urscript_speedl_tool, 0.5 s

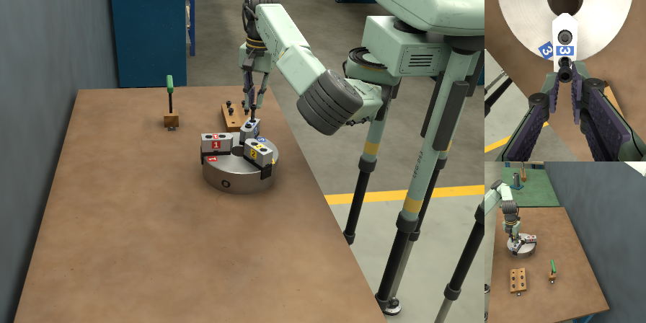R 61 550 1116, 0 100 0, -94 0 35, 14. Base. Camera 1544, 3 55 83, 100 -5 0

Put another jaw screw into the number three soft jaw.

speedl(in_tool([-0.001, -0.001, 0.046, 0.00, 0.00, 0.00]), a=5)
rq_move(234)
set_base([0.000, 0.000, 0.000])
